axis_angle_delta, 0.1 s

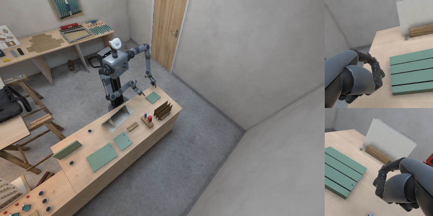R 394 43 122, 18 17 -97, 98 -11 16, 0, tips 35 77 95, 29 110 121, 6 40 65, -13 37 60. L 425 300 105, 15 -30 -94, -98 -19 -10, 0, tips 36 -77 95, 30 -110 121, 6 -40 65, -13 -38 59. Base. Camera 1153 -947 1700, -20 52 -83, 84 53 13

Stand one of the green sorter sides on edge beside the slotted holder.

right position: -0.8 1.9 -2.1; rotation: 0.59 -0.79 0.16 2.6; thumb: 0.0 0.0 0.0; index: 0.0 0.0 0.0; middle: 0.0 0.0 0.0; ring: 0.0 0.0 0.0
left position: -0.4 -0.1 -0.2; thumb: -0.1 0.0 0.1; index: 0.0 0.1 0.0; middle: 0.0 0.0 0.0; ring: 0.0 0.1 0.0
